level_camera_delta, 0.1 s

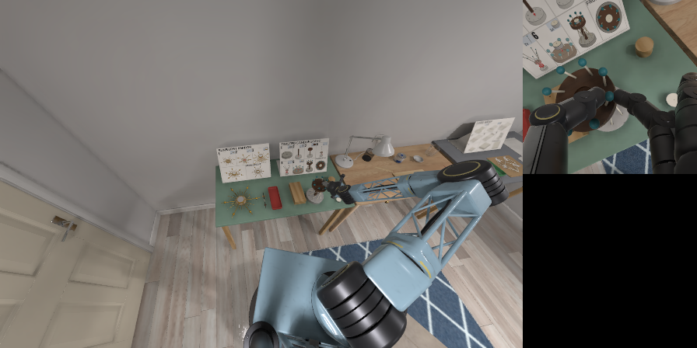R 476 1022 683, 2 71 70, 92 27 -29, 7, tips 0 -17 175, 30 101 174, 0 13 177, -30 98 175. Base. Camera 2012, 0 79 61, 100 0 0

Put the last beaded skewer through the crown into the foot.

R500500500500500500493t500506498i500504498m500491497r500500500 B500500500
